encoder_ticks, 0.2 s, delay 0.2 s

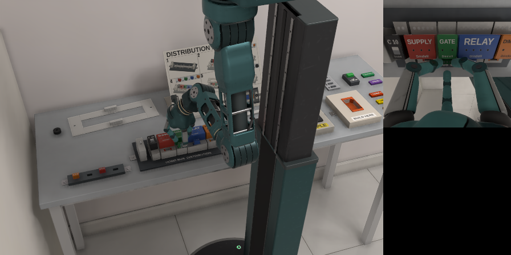R joints 85 -21 122 33 -72 121, 155 -233 77, 0 -11 -99, -86 51 -5, 22, tips 0 -19 152, 17 10 152, -17 10 152. Torso joints 834. Base. Camera 458 966 1159, -21 -74 -64, -96 29 -2
3016,1804,3439,2420,1231,3427,22,0,-19,152,17,10,152,-17,10,152,834,0,0,2048

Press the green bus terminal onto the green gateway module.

3013,1812,3435,2417,1224,3433,10,0,-13,152,12,7,152,-11,7,152,834,0,0,2048
